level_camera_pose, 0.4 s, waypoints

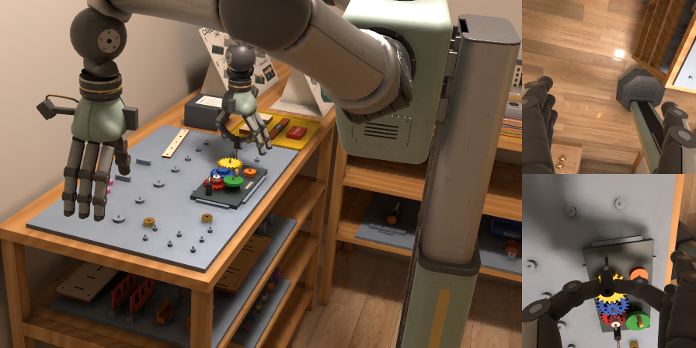R -18 709 1672, 2 100 -2, 92 -2 -38, 10, tips 0 -17 128, 23 79 145, 0 11 130, -23 78 145. L -209 480 931, 0 100 0, 21 0 98, 126, tips 0 76 145, 23 -74 147, 0 -74 147, -23 -74 147. Base. Camera 806, 3 43 90, 100 -6 0
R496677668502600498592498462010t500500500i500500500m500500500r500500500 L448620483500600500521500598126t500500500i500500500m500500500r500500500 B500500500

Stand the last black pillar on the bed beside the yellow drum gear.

R496679668502600498592498462000t500504498m500493496
